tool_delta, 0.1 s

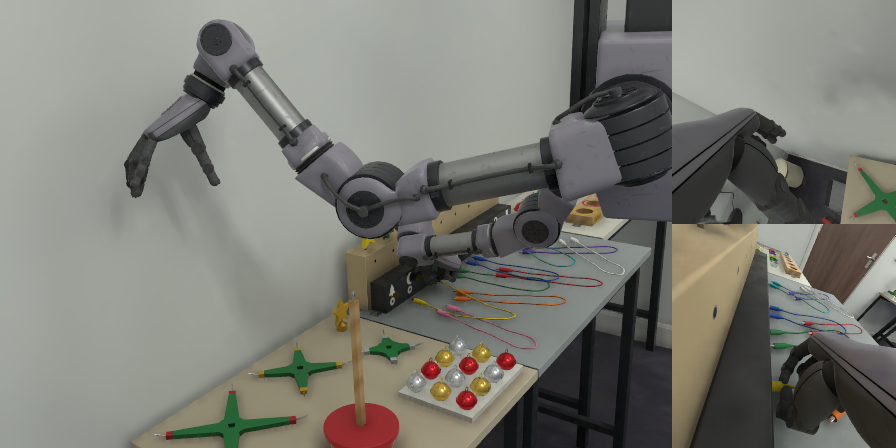R 207 789 1709, -14 97 19, 89 4 45, 0, tips 14 40 107, 22 55 110, 5 45 63, -12 43 56, -28 40 51. L -270 308 1096, 2 99 -10, 98 -1 19, 96, tips 15 12 123, 26 -105 124, 5 -106 125, -16 -106 122, -40 -102 103. Base. Camera 806, -2 34 94, 100 6 0

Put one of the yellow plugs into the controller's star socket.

R496503499t502495501i501503499m500498507r500497506l500499504 L500500500 B500500500
